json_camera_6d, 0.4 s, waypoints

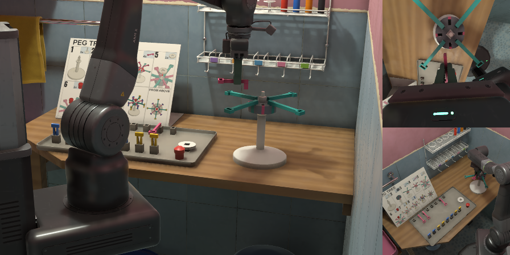R 131 -136 1619, -1 95 32, -3 32 -95, 6. Base. Camera 609, 1 -95 -31
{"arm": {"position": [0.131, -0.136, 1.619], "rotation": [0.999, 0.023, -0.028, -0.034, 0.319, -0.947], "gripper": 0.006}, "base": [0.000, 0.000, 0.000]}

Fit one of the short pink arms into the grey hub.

{"arm": {"position": [0.149, -0.109, 1.612], "rotation": [0.998, 0.027, -0.055, -0.060, 0.311, -0.949], "gripper": 0.000}, "base": [0.000, 0.000, 0.000]}
